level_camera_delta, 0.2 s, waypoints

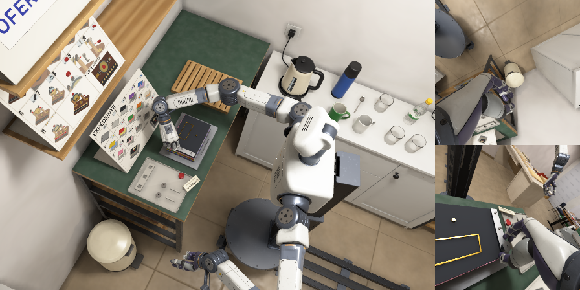R -63 1614 824, 0 100 -4, 43 -4 -90, 32, tips 15 24 124, 24 70 126, 6 71 126, -10 40 66, -22 39 60. L -22 1543 251, -93 31 19, -30 -95 4, 10, tips 15 -34 124, 24 -59 125, 7 -60 125, -10 -40 66, -21 -39 59. Camera 1703, 9 89 45, 100 -10 0

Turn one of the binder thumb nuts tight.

R499499499501500500498t500502500i500497500m500497500r500500500l500500500 L500500499500500500499i500500500m500499500r500500500l500500500
